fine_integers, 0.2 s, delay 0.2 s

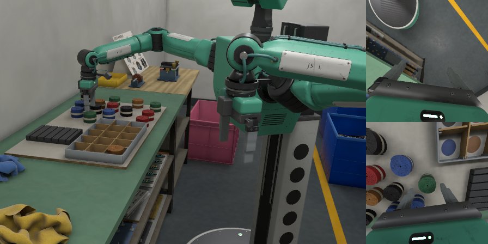R 586 -467 84, 0 0 -100, 40 92 0, 70. L 356 466 268, 0 0 -100, 0 100 0, 110. Base. Camera 726 1153 594, -32 -89 -34, -95 32 5
58622,-46735,8379,-6340,-30720,-10,6989,35649,46582,26815,11,-31390,24,11000,0,0,0

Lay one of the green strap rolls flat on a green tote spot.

58769,-46621,7162,-6469,-30685,4,6989,35635,46567,26830,10,-31394,14,11000,-9,-15,3
